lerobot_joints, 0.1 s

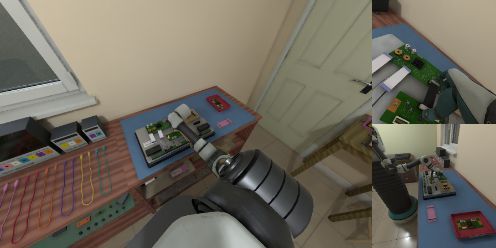R joints 15 27 90 17 -68 16, 517 -423 85, 0 0 -100, 97 -26 0, 52, tips 15 1 125, 15 91 126, 6 45 62, -10 42 56, -22 42 51. Torso joints 409. Base. Head -46 46. Camera 51 -63 713, 48 -50 -72, -72 -70 0
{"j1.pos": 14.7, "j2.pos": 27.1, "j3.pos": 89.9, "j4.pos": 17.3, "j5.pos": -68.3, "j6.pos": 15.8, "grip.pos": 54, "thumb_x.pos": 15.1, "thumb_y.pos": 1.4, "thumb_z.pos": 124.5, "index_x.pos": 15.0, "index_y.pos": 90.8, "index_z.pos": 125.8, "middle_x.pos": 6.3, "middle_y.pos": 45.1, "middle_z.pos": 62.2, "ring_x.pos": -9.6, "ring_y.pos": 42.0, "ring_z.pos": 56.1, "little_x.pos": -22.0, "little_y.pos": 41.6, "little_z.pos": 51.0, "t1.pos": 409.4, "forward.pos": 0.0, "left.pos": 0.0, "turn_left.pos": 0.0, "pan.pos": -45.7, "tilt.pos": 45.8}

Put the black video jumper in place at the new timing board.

{"j1.pos": 14.8, "j2.pos": 26.8, "j3.pos": 89.5, "j4.pos": 17.1, "j5.pos": -68.0, "j6.pos": 15.7, "grip.pos": 38, "thumb_x.pos": 16.0, "thumb_y.pos": 20.4, "thumb_z.pos": 124.5, "index_x.pos": 15.9, "index_y.pos": 73.0, "index_z.pos": 126.0, "middle_x.pos": 6.5, "middle_y.pos": 45.0, "middle_z.pos": 62.8, "ring_x.pos": -9.8, "ring_y.pos": 41.5, "ring_z.pos": 56.5, "little_x.pos": -21.6, "little_y.pos": 41.6, "little_z.pos": 50.8, "t1.pos": 409.4, "forward.pos": 0.0, "left.pos": -0.1, "turn_left.pos": 0.0, "pan.pos": -45.7, "tilt.pos": 45.8}
